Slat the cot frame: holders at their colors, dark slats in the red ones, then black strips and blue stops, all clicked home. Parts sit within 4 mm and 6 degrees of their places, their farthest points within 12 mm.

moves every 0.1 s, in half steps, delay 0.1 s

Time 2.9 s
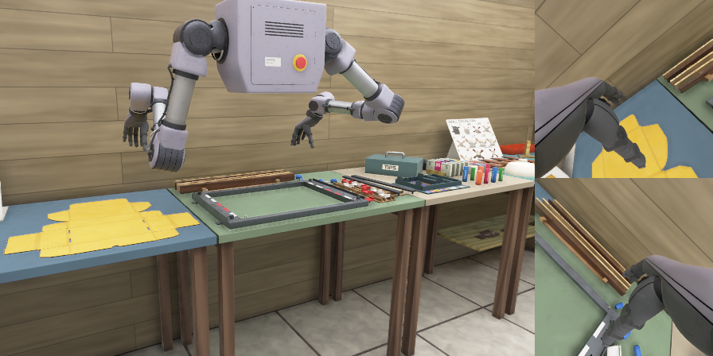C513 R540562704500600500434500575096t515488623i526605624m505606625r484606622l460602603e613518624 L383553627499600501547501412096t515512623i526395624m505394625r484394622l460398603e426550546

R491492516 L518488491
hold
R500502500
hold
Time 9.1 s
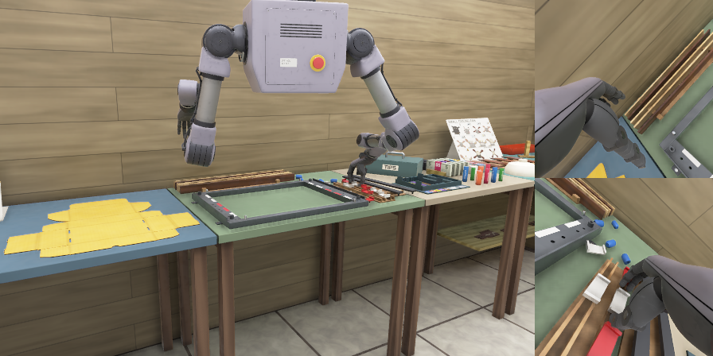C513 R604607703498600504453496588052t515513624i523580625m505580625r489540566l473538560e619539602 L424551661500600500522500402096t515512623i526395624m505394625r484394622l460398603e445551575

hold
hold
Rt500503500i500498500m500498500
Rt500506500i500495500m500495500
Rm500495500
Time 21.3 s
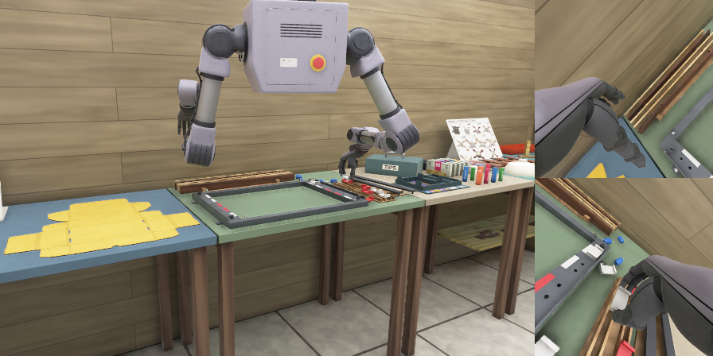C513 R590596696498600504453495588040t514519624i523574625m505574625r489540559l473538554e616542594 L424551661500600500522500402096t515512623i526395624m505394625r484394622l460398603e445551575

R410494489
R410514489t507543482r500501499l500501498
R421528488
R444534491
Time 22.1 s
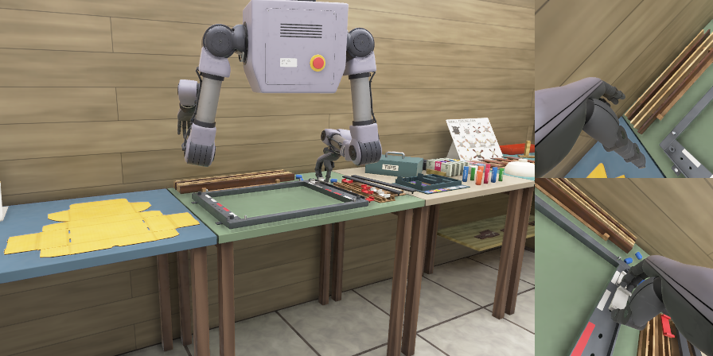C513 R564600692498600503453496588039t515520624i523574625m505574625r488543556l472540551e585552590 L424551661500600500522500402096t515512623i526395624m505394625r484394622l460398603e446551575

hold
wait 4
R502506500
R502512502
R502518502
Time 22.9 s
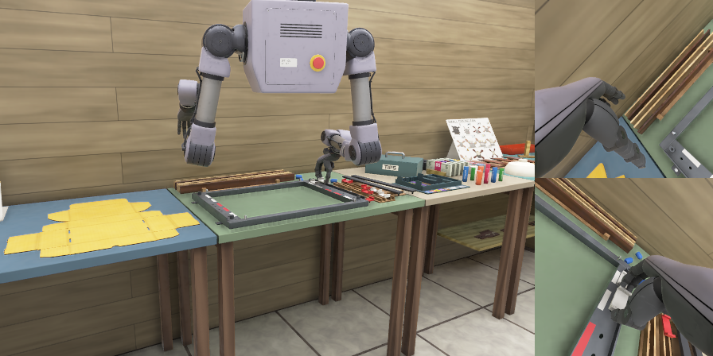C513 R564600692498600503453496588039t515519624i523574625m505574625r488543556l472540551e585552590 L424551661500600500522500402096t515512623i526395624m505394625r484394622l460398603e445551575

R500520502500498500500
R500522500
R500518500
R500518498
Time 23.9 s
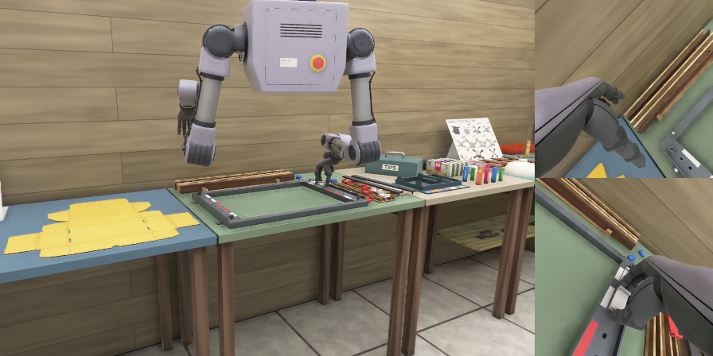C513 R564605693498600503452496588040t515519624i523574625m505573625r488543556l472540551e584552591 L424551661500600500522500402096t515512623i526395624m505394625r484394622l460398603e445551575

hold
Rt500500499i500501500m500501500
R500498500i500501500
R500486500t500496500i500505500m500504500r500500501
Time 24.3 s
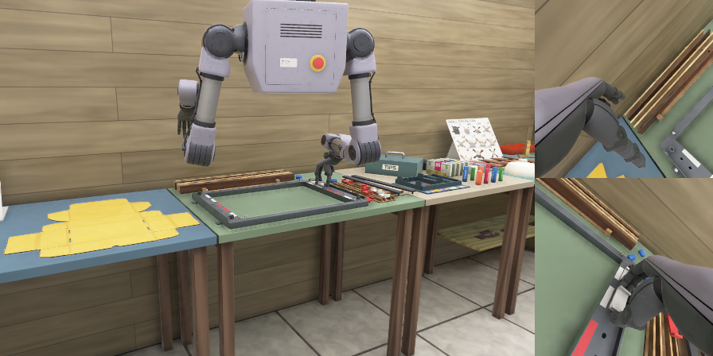C513 R565605693498600503452496588044t515516624i523576625m505575625r488543556l472540551e585552591 L424551661500600500522500402096t515512623i526395624m505394625r484394622l460398603e445551575

R500474498t500493500i501507499m500508499r500498505l500499504
R502474492498500498500t500495501i501505500m500506500r500499505l501498505
R507480484494500496500t500499500i500502500m500502500r500499505l501498506
R513490475490500493500t500502500i500499500m500498500r500499505l500499504
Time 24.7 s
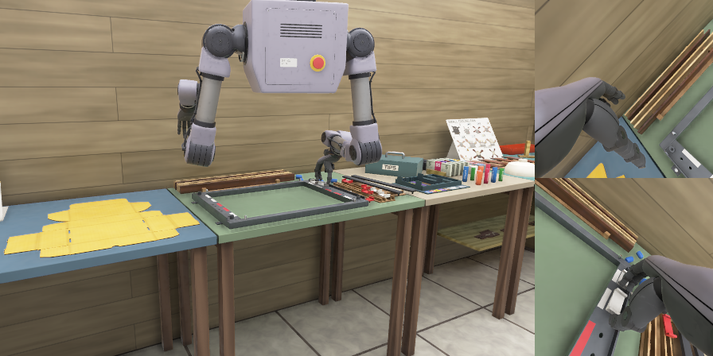C513 R565601692499600503453497588056t515511624i524582625m505582625r488541560l473539554e585552590 L424551661500600500522500402096t515512623i526395624m505394625r484394622l460398603e445551575

R518500467486502493500i500498500m500498500r500499505l500499503
R514514471488502495500
R507526482l500500501
R503530490498500498500
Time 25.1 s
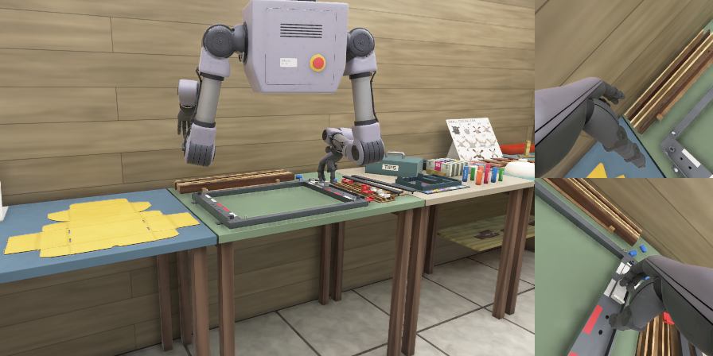C513 R568601686503600495453506588053t515512624i524581625m505581625r489540565l473537559e587552588 L424551661500600500522500402096t515512623i526395624m505394625r484394622l460398603e445551575

R500528492
R501534490
R503540486i500502501m500502501
R503538486
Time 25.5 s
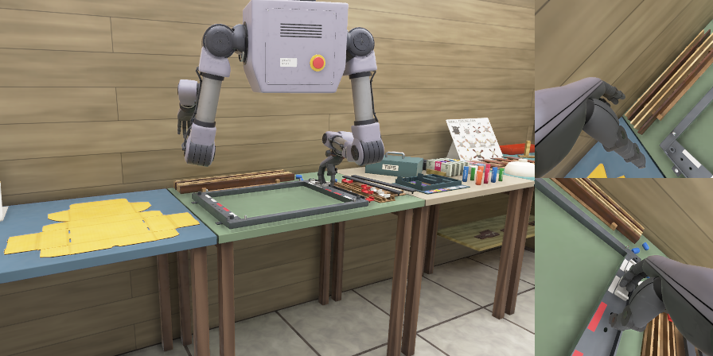C513 R568604686503600496453505588051t515512624i523579625m505579624r489540566l473538559e586552587 L424551661500600500522500402096t515512623i526395624m505394625r484394622l460398603e445551575

R503540484i500504501m500504502
Rm500505502
R505540482i500506502m500506503
Ri501507502m500507503
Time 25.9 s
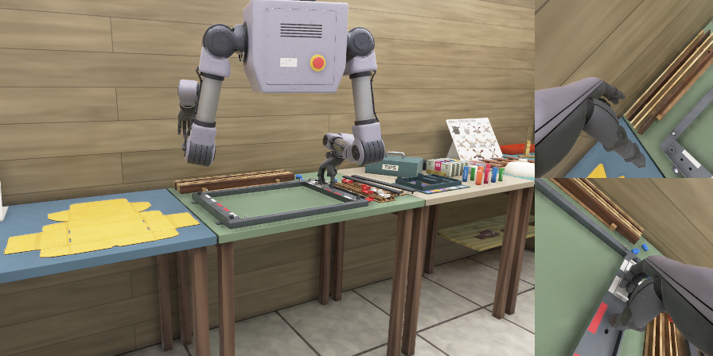C513 R568605686501600499453502588049t515513624i523577624m505577624r489540566l473538559e586552586 L424551661500600500522500402096t515512623i526395624m505394625r484394622l460398603e446551575

Rm500508503
R503538482i501508502m500509503
R503528484i501509502m500510503
R505514486
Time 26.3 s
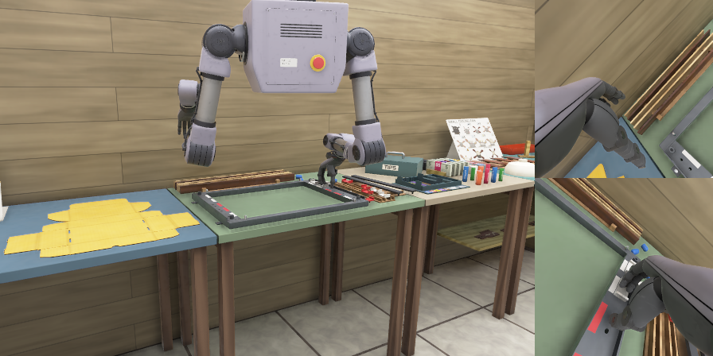C513 R568605686501600499453501588050t515513624i523577624m505577624r489540566l473538559e587552585 L424551661500600500522500402096t515512623i526395624m505394625r484394622l460398603e446551575

R507488490i501508502m500509503
R515464489492504498500
R542458470500510500500i500499500m500501501
R571472442506514502500i500495499m500495499
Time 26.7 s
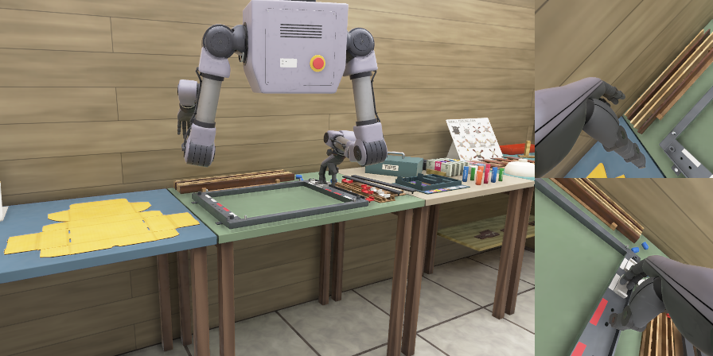C513 R569601684502600495454505589059t515513624i524587627m505587627r489540566l473538559e589551585 L423551661500600500522500402096t515512623i526395624m505394625r484394622l460398603e445551575

R586494424510518503500i500495499m500494498
R580504428510518505500i500497499m500495498
R561512443508514504500
R540514466506508502500
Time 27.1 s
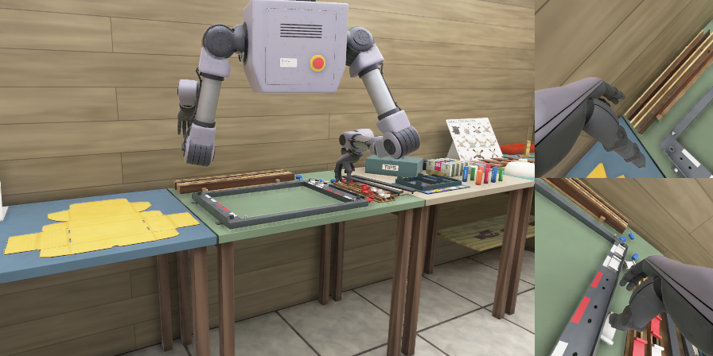C513 R585598671500600501465499594054t515513624i524581626m505581626r489540566l473538559e612540569 L424551661500600500522500402096t515512623i526395624m505394625r484394622l460398603e445551575

R519512483
hold
hold
hold
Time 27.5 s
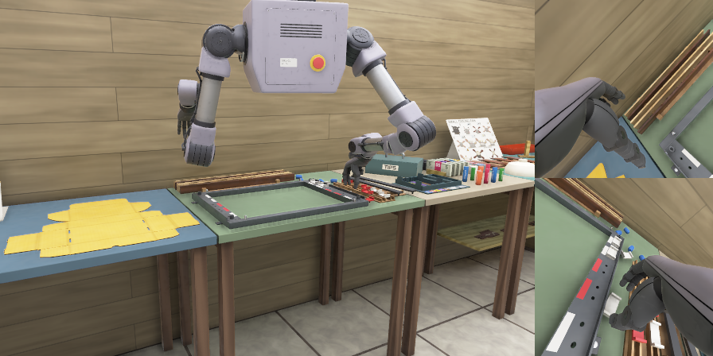C513 R591600666499600504469496595053t515513624i524581625m505581625r489540566l473538559e618534564 L424551661500600500522500402096t515512623i526395624m505394625r484394622l460398603e445551575

hold
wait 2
R500510500
R500522500
R500534502
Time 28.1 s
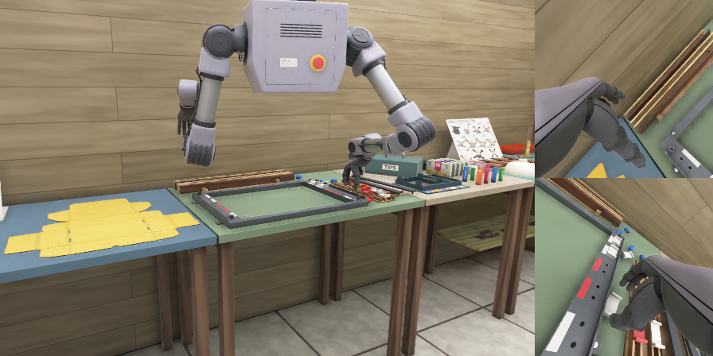C513 R591602666499600504469496595053t515513624i524581625m505581625r489540566l473538559e617535565 L424551661500600500522500402096t515512623i526395624m505394625r484394622l460398603e445551575

R500540502
R500532500
R500522500
R500512500
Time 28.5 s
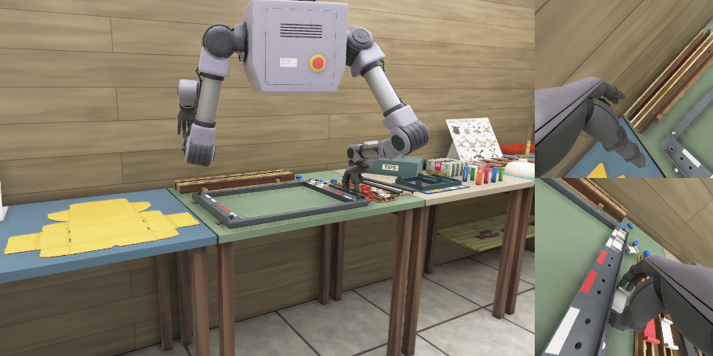C513 R591608666499600503469496595053t515513624i524581625m505581625r489540566l473538559e613538565 L424551661500600500522500402096t515512623i526395624m505394625r484394622l460398603e445551575

hold
hold
hold
Rt500503500i500497500m500496500
Rt500505500i500495500m500495500
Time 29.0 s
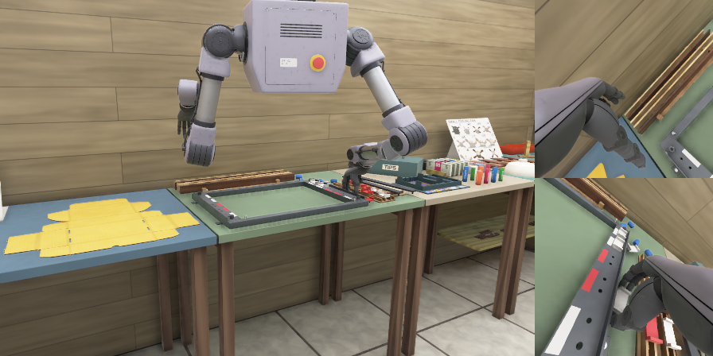C513 R591609666499600504469496595053t515513624i524581625m505581625r489540566l473538559e612538565 L424551661500600500522500402096t515512623i526395624m505394625r484394622l460398603e445551575

Rm500495500
Rt500504500i500495500m500495500
Rt500499500i500495500m500495500
Ri500499500m500499500
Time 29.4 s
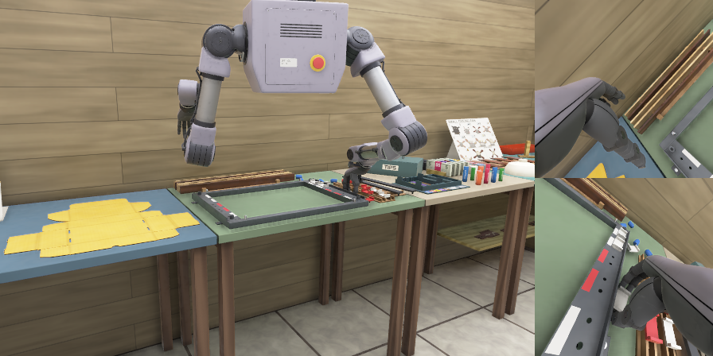C513 R591609666499600504469496595044t515516624i523575625m505575625r489540566l473538559e612538565 L424551661500600500522500402096t515512623i526395624m505394625r484394622l460398603e445551575

Rt501517498i500493499m500494498r500500499l500500499
Rt503535491i499486497m500487495r500500497l500500497
Rt504545483i498479494m500480492
Rt504543484r500500497l500500498
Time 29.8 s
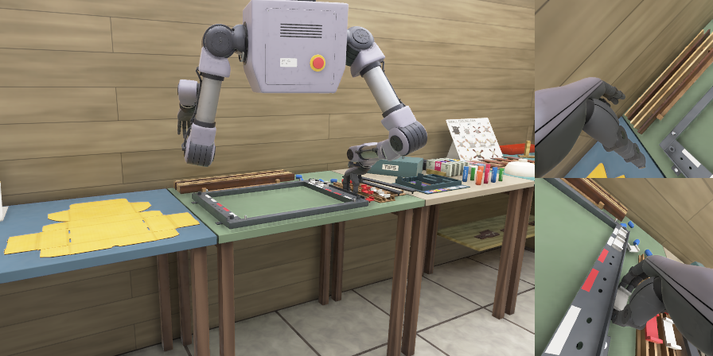C513 R591609666499600504469496595040t515519624i523574625m505574625r489540564l473538557e612538565 L424551661500600500522500402096t515512623i526395624m505394625r484394622l460398603e445551575

R500494500t505544483i498476493m500477491r500500497l500500498
R500484500l500500498
R498466508500504500500r500500497l500500498
R491444522500508500500
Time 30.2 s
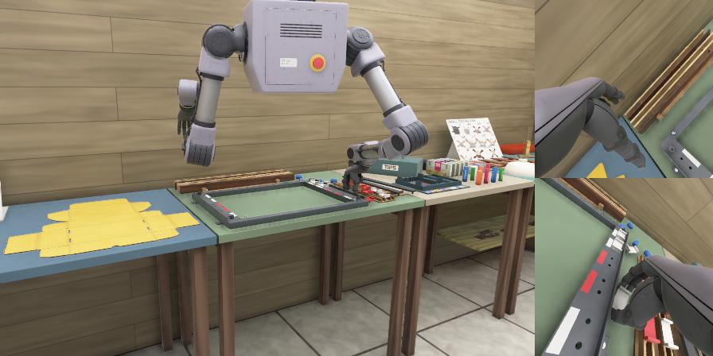C513 R591607666499600504469496595040t514519624i523574625m505574625r489540560l473538555e613538565 L424551661500600500522500402096t515512623i526395624m505394625r484394622l460398603e445551575

R482434543500516500500r500501497l500501498
R471442565500526500500
R462460580500532500500
R457480588500536500500t506544482r500501499l500501498
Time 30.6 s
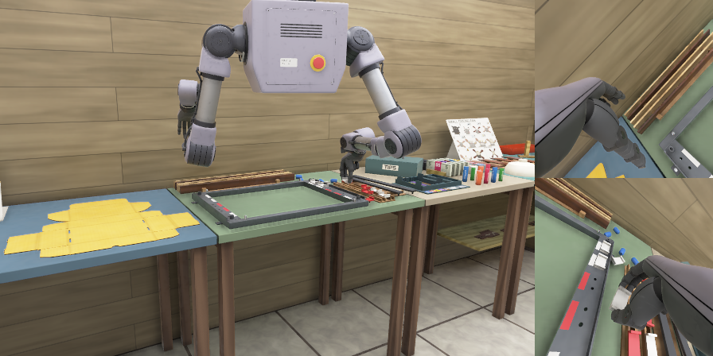C513 R586595677499600504483496598040t514519624i523574625m505574625r488541557l473539553e609541570 L424551661500600500522500402096t515512623i526395624m505394625r484394622l460398603e446551575

R459492590498536500500
R457498590500536500500
R457500592500536498500
R459500586500536498500
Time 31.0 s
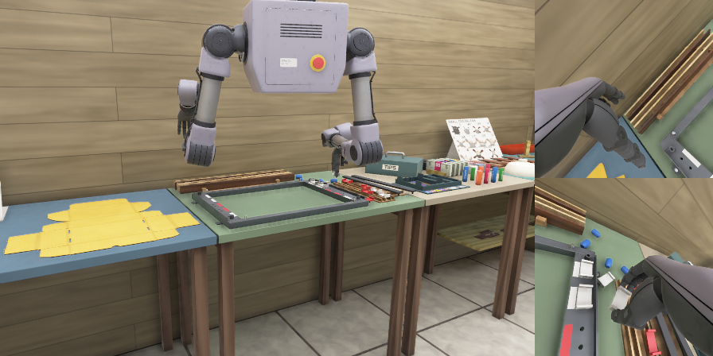C513 R579593693500600503506497600039t515519624i523574625m505574625r488542557l472539551e585552587 L424551661500600500522500402096t515512623i526395624m505394625r484394622l460398603e446551575

R466500574500530498500
R473500557500522500500
R484500531502514500500
R495500512
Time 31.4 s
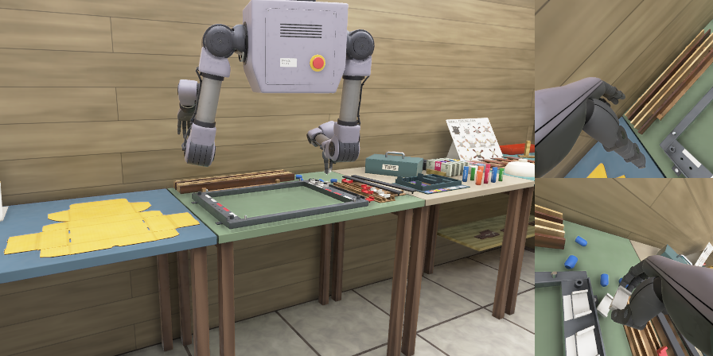C513 R571593709501600503528497596039t515519624i523574625m505574625r488542556l472539551e569553603 L424551661500600500522500402096t515512623i526395624m505394625r484394622l460398603e446551575

hold
hold
R500500500
B499502503
B495506511
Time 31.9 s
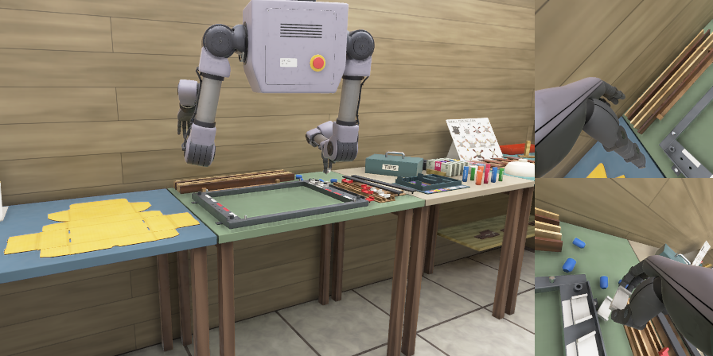C513 R570593711501600504531496595039t515519624i523574625m505574625r488542556l472539551e568552605 L424551661500600500522500402096t515512623i526395624m505394625r484394622l460398603e445551575

B489511522
B482517534
B477522545
B472527555
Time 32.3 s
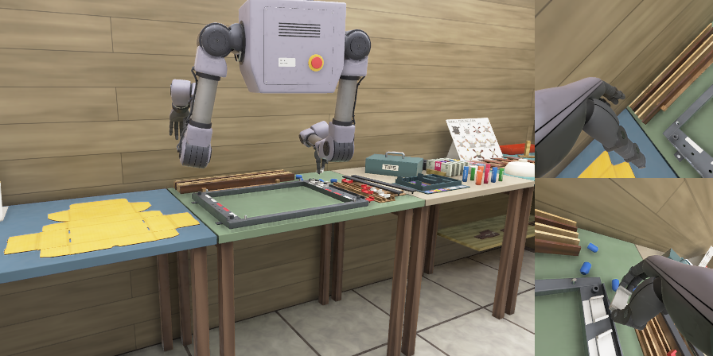C513 R559593708501600504525496597039t515519624i523574625m505574625r488542556l472539551e563552602 L416551650500600500528500404096t515512623i526395624m505394625r484394622l460398603e442551565

B467531563
B462535571
B460536575
B458538579
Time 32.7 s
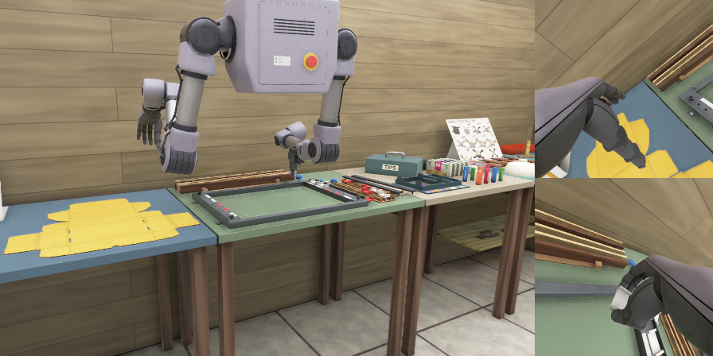C513 R530593699500600504510496599039t515519624i523574625m505574625r488542556l472539551e548552593 L397551620500600500542500409096t515512623i526395624m505394625r484394622l460398603e436551535

B457539581
B458538579
B458537579
B462535573
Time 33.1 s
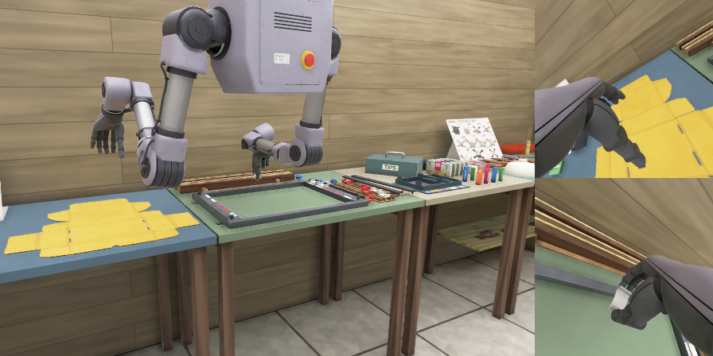C513 R485593673499600504483496599039t515519624i523574625m505574625r488542556l472539551e531552578 L377551562500600500564500423096t515512623i526395624m505394625r484394622l460398603e436551495

B464533569
B468530563
B473525553
B478521543
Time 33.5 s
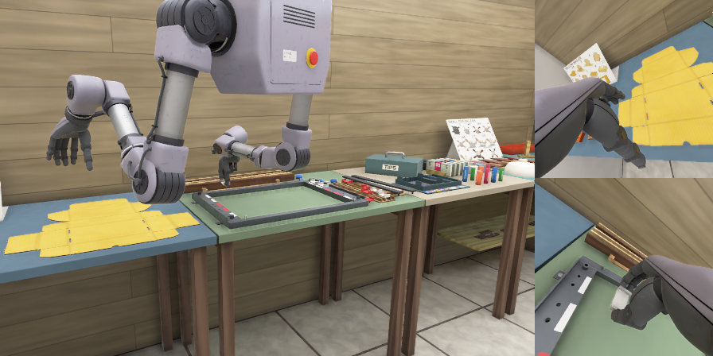C513 R455594645499600503464497593039t515519624i523574625m505574625r488542556l472539551e520552561 L372551514500600500578500438096t515512623i526395624m505394625r484394622l460398603e443551461

Rt507544482m500477492r500501499l500501500 B484516531
B490510519
B496504508
hold
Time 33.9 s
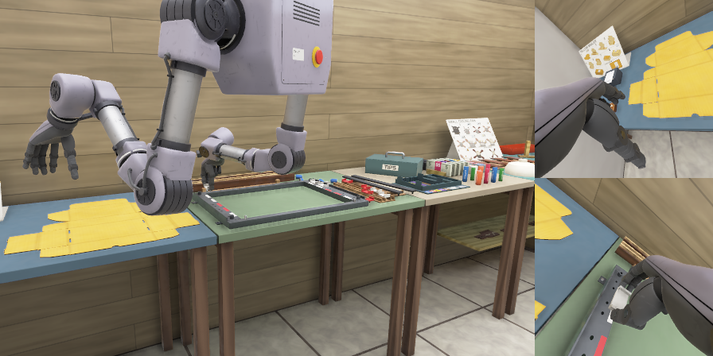C513 R443593629498600503455496589039t516519624i523574625m505573625r488543556l472540551e516552553 L374551491500600500584500446096t515512623i526395624m505394625r484394622l460398603e450551445

hold
hold
hold
hold
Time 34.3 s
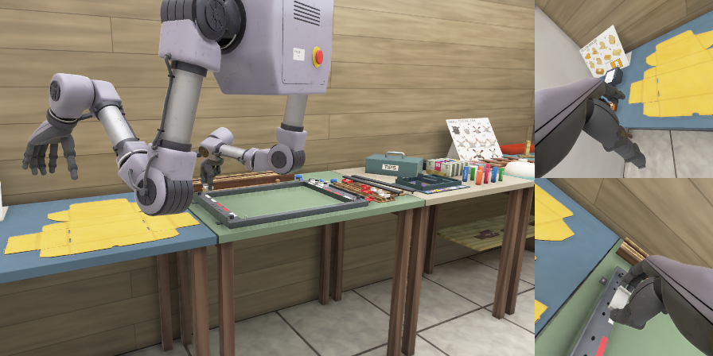C513 R443593630498600503455496589039t517519624i523574625m505573625r488543556l472540551e516552553 L374551491500600500584500446096t515512623i526395624m505394625r484394622l460398603e450551445

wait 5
R502500502
Rt504544482m500478492
hold
hold
